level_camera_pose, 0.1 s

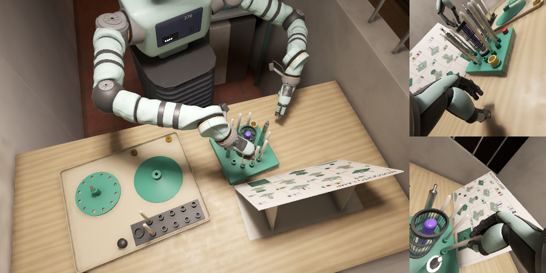R 120 816 365, 9 99 9, 89 -4 -46, 3, tips 13 29 104, 20 45 105, 6 45 106. L 285 936 612, 0 100 0, 19 0 98, 30, tips 12 -18 105, 20 -61 106, 5 -61 105. Base. Camera 1000, 0 89 46, 100 1 0
R530704341509599509589496454003t500500500i500500500m500500500 L571734403500600500519500598030t500500500i500500500m500500500 B500500500

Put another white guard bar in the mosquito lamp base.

R530704342509599510556503417000t500504499i500499500m500498498
